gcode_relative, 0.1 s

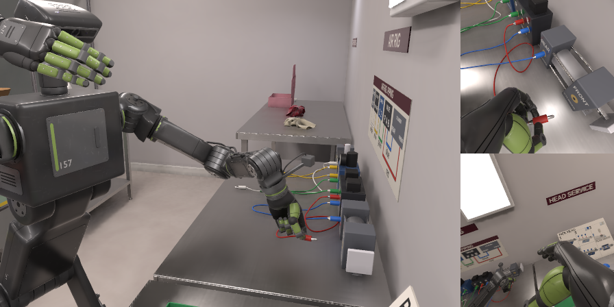R 335 -137 481, 21 80 -56, 98 -19 10, 96, tips 15 -12 123, 21 106 124, 4 106 125, -13 107 122, -28 104 102. L 604 238 49, 53 -31 -79, 16 -87 46, 2, tips 18 -34 106, 19 -57 108, 7 -45 63, -10 -44 55, -22 -42 51. Base. Camera 893 -571 520, -51 82 -28, 85 53 0

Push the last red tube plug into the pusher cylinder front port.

T2 G91 G1 X8.5 Y2.5 Z-2.0 A-0.5 B0.0 C2.5 S0.0
